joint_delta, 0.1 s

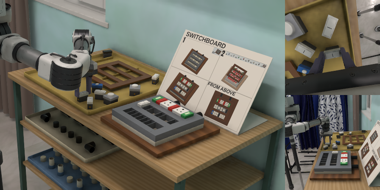R joints 89 84 -95 138 82 -91 -35, 545 -109 42, 0 0 -100, -99 11 -1, 43. Torso joints 643. Base. Camera -545 -1455 818, 66 62 -41, 70 -71 5

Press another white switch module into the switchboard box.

R499508521502521491502490 B500500500
